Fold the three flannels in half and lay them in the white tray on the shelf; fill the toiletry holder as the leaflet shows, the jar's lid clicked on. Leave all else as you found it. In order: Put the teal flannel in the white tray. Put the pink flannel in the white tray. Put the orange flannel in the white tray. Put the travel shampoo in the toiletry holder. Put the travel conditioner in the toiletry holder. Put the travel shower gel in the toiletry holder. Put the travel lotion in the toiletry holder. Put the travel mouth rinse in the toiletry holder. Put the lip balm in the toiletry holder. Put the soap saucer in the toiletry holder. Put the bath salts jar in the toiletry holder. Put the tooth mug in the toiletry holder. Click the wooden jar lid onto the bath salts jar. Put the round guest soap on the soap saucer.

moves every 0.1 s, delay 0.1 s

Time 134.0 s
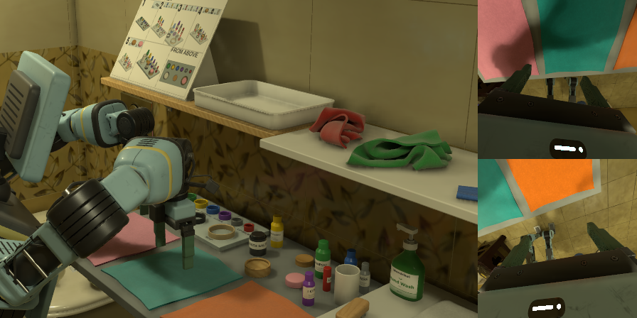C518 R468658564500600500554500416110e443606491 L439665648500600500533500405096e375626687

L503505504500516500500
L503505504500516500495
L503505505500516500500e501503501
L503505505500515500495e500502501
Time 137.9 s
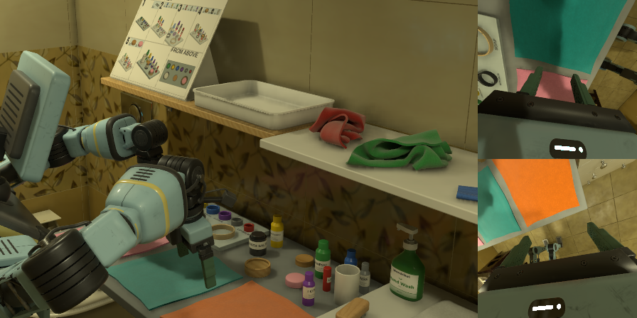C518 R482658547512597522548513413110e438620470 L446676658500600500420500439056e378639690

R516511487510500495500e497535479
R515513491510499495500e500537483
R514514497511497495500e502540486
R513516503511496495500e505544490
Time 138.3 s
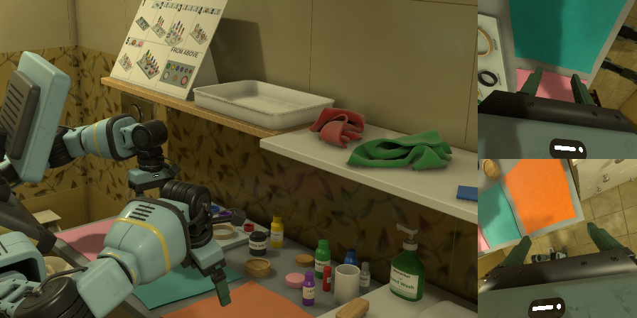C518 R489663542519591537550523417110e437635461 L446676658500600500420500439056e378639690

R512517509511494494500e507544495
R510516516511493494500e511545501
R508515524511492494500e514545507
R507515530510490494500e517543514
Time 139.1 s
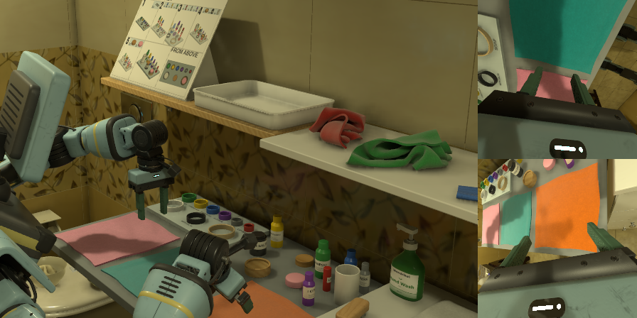C518 R496676561516572567574536443110e448672467 L446676658500600500420500439056e378639690

R493510545501483497500e524517537
R490509545499481497500e524510540
R487508544497480497500e523503541
R485507544496479496500e521499541
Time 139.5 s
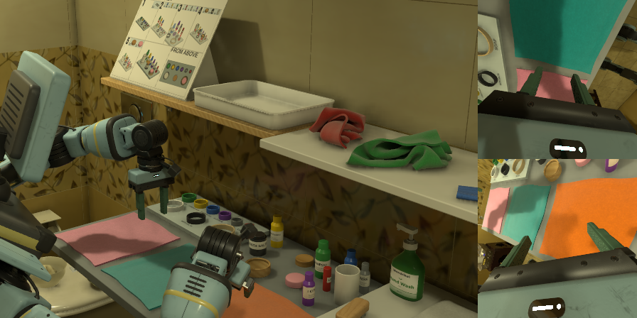C518 R494681580500570571588533466110e459680484 L446676658500600500420500439056e378639690

R483506542495479495500e520492543
R481504539493479494500e518487543
R480502536492479493500e515484542
R481501533492480493500e512481540
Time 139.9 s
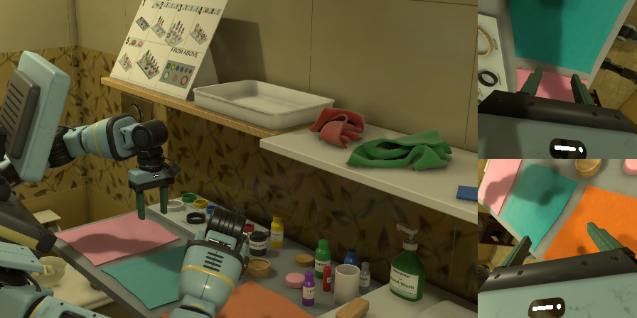C518 R486683599483577562597525495110e468677503 L446676658500600500420500439056e378639690

R482500529491481492500e510477539
R484499525490482491500e507475537
R486498522490483491500e504473535
R487497518490484491500e501473531
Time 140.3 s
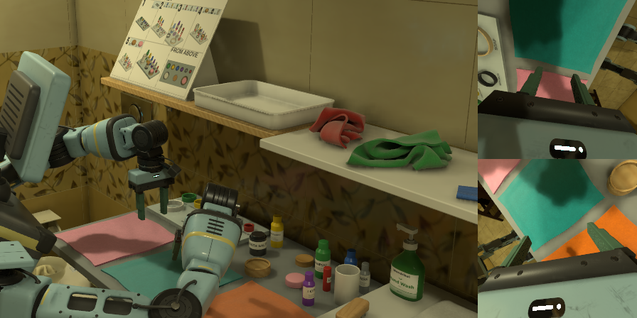C518 R478684613477587544597515522110e473668520 L446676658500600500420499439056e378639690

R489496514490485491500e499473529
R492495512490487491500e497472526
R494495510490489491500e496474526
R496494508491490491500e495476522 Le499497500
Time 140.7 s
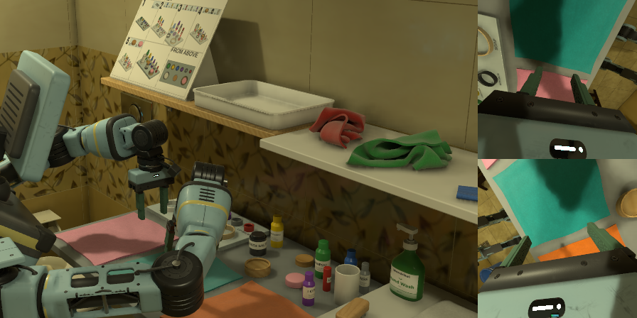C518 R473682620481595525590507542110e473655534 L446676658500600500420499439056e378638690

R498494506492491492500e494478520
R499492504493492492500e494478516
R499494503493494493500e493481513
R500494502494495494500e494484512 L500500500
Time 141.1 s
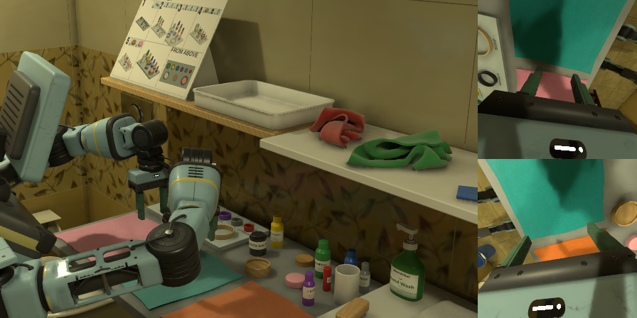C518 R472679622491599510584502554110e470645543 L446676658500600500420499439056e378638690

R500495501495496495500e495488510
R500495501496497496500e495488509
R500497501497498497500e496492506
R500497501498499498500
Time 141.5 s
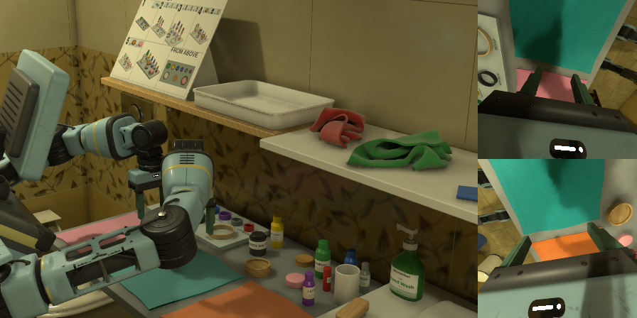C518 R472677623498600502580500559110e468639547 L446676658500600500420499439056e377638690

hold
hold
hold
R500505500500500500495 L500505500
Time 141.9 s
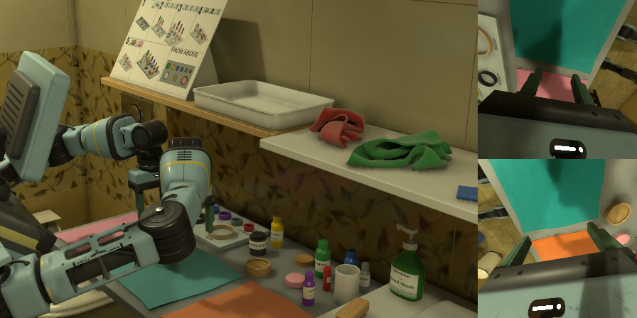C518 R472676623500600500580500560110e467638548 L446676658500600500420500439056e377638690

R500510500500500500481 L500510500
R500518499 L500518500
R500525499500500500481 L500524500500501500500
R500531500e504513496 L500531500
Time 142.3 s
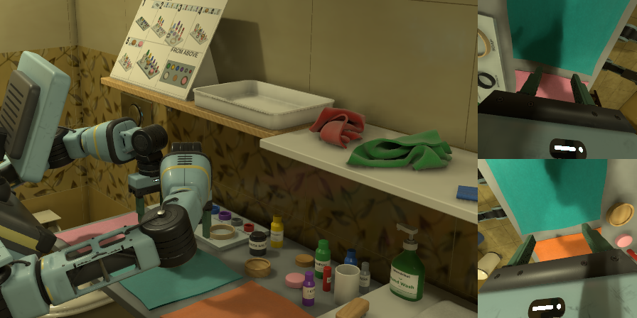C518 R472680623500600500580500560091e468640548 L446680658500600500420500439056e377640691

R500534500500500500482e504514497 L500534500e500510504
R500534499e504516497 L500534499e501516503
R500531499500500500496e503516497 L501531499e500519504
R500528500e502512499 L500528500
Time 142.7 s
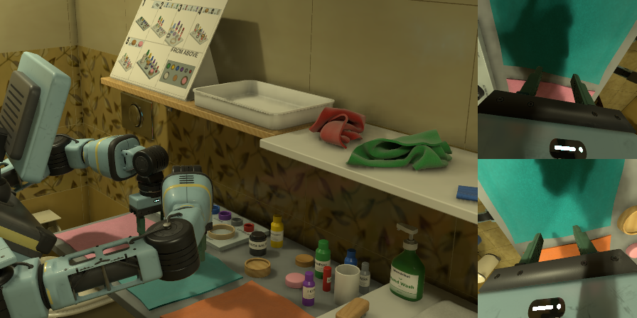C518 R472695623500600500580500560059e470647546 L446695658500600500420500440056e377647693

R499525500 L500524500
R500518500 L500519500
R500513500 L500514500
R500509500 L499510500
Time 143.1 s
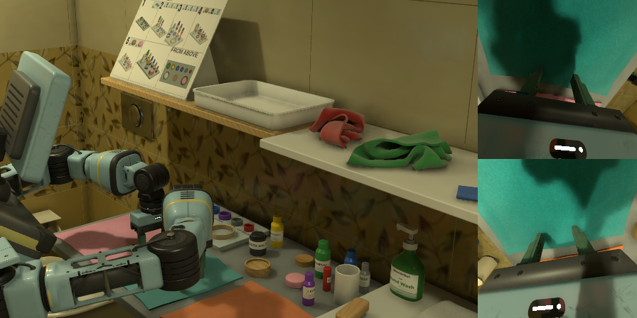C518 R472705623500600499580500560055e470652546 L446705658500600500420500440056e378653694

R500507500 L500506500
R500504500 L500503500
R500502500 L500503500500500500497
hold
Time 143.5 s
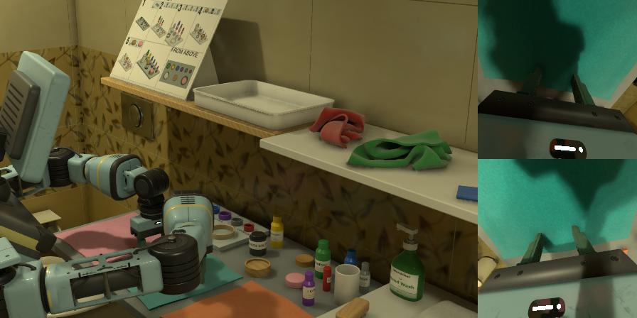C518 R472708623500600500580500560055e471654546 L446708658500600500420500440056e378654694

hold
hold
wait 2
R500502500500500500493 L500503500500500500494
hold
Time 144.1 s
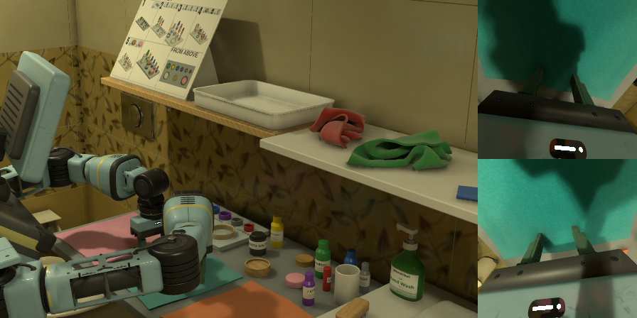C518 R472708623500600500580500560055e471654546 L446708658500600500420500440054e378655694

hold
hold
R501502500500500500492 L500502500500500500492
hold
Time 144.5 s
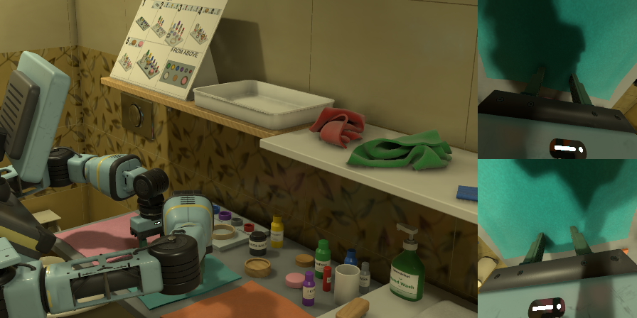C518 R472708623500600500580500560049e471654546 L446708658500600500420500440049e377655694

hold
hold
R501502500500500500493 L500503501500500501493
hold
hold
